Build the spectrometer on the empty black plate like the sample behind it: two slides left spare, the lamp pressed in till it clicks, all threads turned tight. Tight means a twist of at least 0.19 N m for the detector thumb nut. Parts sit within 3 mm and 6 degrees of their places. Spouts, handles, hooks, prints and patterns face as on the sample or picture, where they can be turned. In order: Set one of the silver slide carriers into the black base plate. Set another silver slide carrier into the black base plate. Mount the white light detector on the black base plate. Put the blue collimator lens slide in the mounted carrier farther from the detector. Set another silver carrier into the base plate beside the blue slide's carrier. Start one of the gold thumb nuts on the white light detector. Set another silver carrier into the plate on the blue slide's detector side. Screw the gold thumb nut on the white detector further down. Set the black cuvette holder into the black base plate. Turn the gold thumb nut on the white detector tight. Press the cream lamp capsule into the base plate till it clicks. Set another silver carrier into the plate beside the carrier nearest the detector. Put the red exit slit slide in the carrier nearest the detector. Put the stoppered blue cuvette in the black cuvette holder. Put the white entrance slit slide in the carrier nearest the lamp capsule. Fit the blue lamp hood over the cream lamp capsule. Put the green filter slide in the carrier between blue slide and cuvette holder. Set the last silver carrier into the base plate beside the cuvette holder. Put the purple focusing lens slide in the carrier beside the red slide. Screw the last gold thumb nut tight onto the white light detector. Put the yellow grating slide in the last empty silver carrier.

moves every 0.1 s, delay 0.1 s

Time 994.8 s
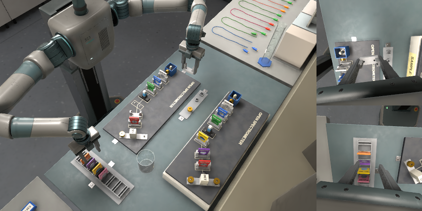C555 R414791375500600501568499574067e330711376 L534779500500600500584500446063e545727583

R497502496 L453499478500503500500e501500461
L453499478
L452499478500503501500
R500499501 L453499477
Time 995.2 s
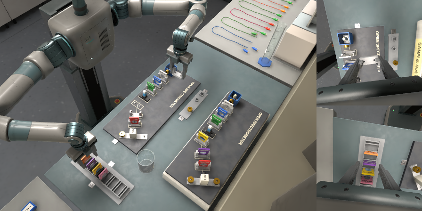C555 R412793371500600501562499579067e328713377 L518779491501600500582500443063e545726570

L453499477499503501500
L453499477
L453499477499502500500
L453499477500502500500
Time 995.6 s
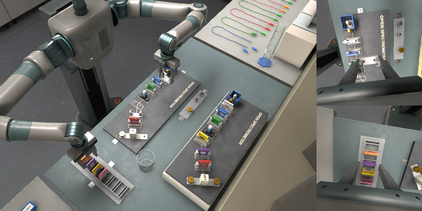C555 R412793371500600500562500579067e328713377 L501779483500600500581500441063e544726554

L453499477500502500500
L453501477
L453506478
L453516478500501501500
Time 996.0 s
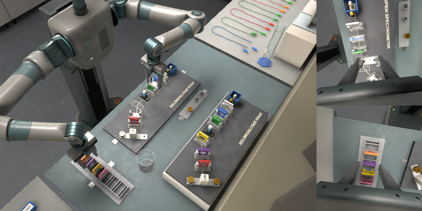C555 R412793371500600500562500579067e328713377 L485779474501600500579500439063e540725537

L454528478
L458538480499501501500
L464543483499501500500
L474543489e486526479
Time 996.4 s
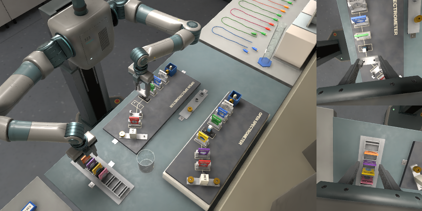C555 R412793371500600500562500579067e328713377 L470787466500600501579500439063e533730521

L484540494e490524488
L493529498
L497518500
hold
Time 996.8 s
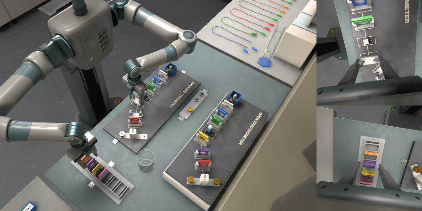C555 R412793371500600500562500579067e328713377 L463801462500600500578500438063e529739515

hold
hold
L500499501
hold
hold
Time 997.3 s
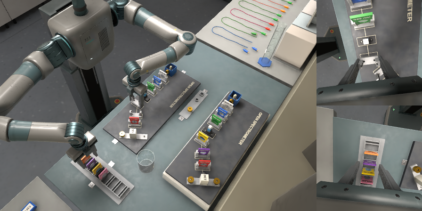C555 R412793371500600500562500579067e328713377 L462804462500600500578500438063e528740515

L500499502
hold
R501498503 L501500503
L502500504
R501498503
R501499503
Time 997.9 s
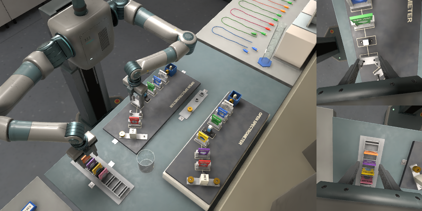C555 R413793371500600500562500579067e329713377 L463804463500600500578500438063e529740516

hold
hold
hold
R499503501 L499501501
R499509501 L499503501500499500500
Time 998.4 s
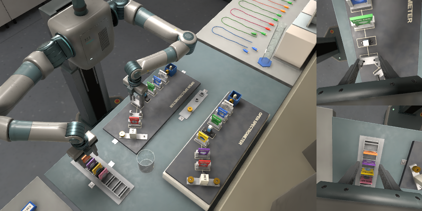C555 R413793372500600500562500579067e329713377 L463804463500600500578500438063e529740516

R499515501 L499504501
R499519501 L500504501
R500517501 L500504501
R500512501 L500504502
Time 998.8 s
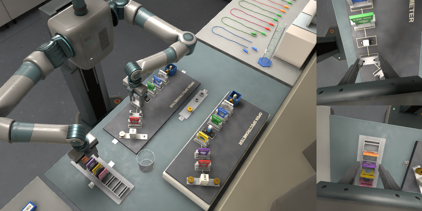C555 R413799372500600500562500579067e329714376 L463806463500600500579500439063e529741516

R500506501 L500503502
L500503502
hold
hold
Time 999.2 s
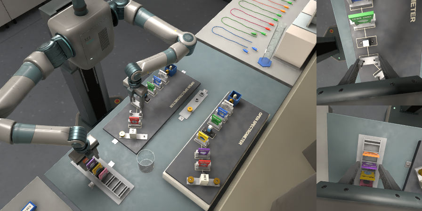C555 R413802372500600500562500579067e330715376 L463807463500600500579500439063e529742516

hold
R500499502499500501480 L500501501
L500502501
L500502502
L500501502500500500511
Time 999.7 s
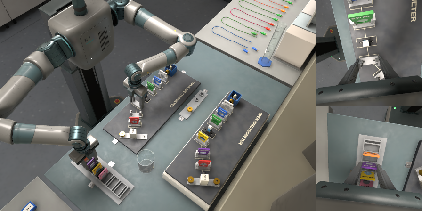C555 R413802372500600500562500579050e330715376 L463808463500600500579500439063e528743516

hold
R499499501500500500496
hold
R500498501
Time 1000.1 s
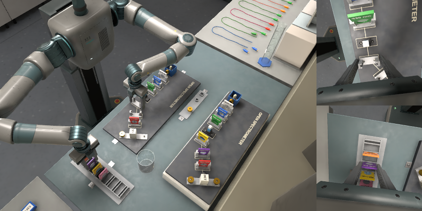C555 R413802372499600500562501579050e330715376 L463808463500600500579500439074e528743516

R500493502 L499494501
R500485502 L499486501
R500470502 L500472501500499500500
R501456503500501500500 L501461502500496500500
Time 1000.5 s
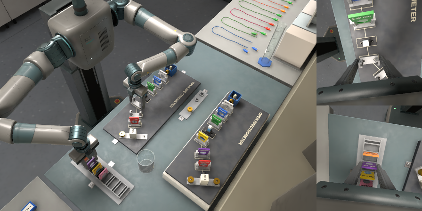C555 R413800372499600500562501579050e330714376 L463807463500600500579500439074e529742516

R505447509500505500500 L505463501500490500500
R510443516500509500500 L512472500500484500500
R517446526500512500500e518476498 L523485499500479500500
R523452535500514500500e525472497 L533493498500476500500
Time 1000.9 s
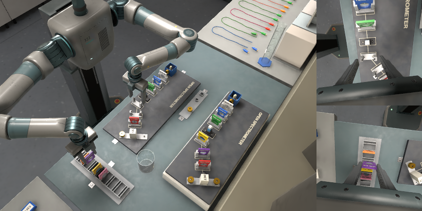C555 R414784374500600500566500576050e330711377 L464795462500600500585500447074e530735516

R528467542500515500500e532473496 L542498497500475500500
R530481546500515500500e537475496 L545499497500476500500
R531493546501515500500e541478496 L547499497500476500500
R530497546501515500500 L547499496499476499469
